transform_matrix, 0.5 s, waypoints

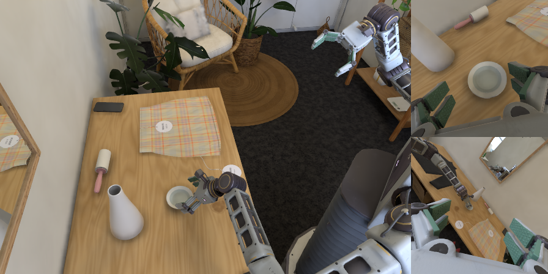R 456 -102 526, 41 80 -43, 89 -23 40, 112. L 688 370 80, 71 21 -67, 30 -95 1, 112. Camera 252 843 1070, 41 -56 -72, -80 -60 1
right matrix: -0.221 0.887 0.406 0.456 0.546 -0.232 0.805 -0.102 0.808 0.400 -0.433 0.526; gripper: 0.112
left matrix: 0.634 0.297 0.714 0.688 0.206 -0.955 0.213 0.370 0.745 0.012 -0.667 0.080; gripper: 0.112

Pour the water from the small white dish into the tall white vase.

right matrix: -0.222 0.886 0.406 0.456 0.545 -0.232 0.805 -0.102 0.808 0.401 -0.432 0.526
left matrix: 0.634 0.275 0.723 0.696 0.181 -0.962 0.207 0.356 0.752 -0.001 -0.659 0.084
